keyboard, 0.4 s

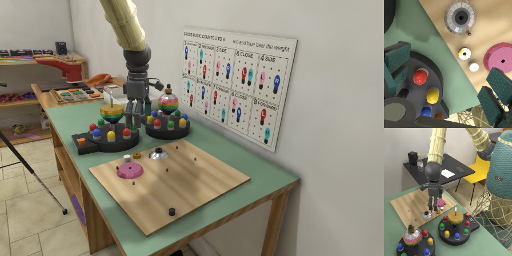R -170 346 863, 0 100 1, -14 1 -99, 104. Camera 1305, 2 39 92, 100 -5 0

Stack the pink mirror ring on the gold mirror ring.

> a1 f34 s76 e15
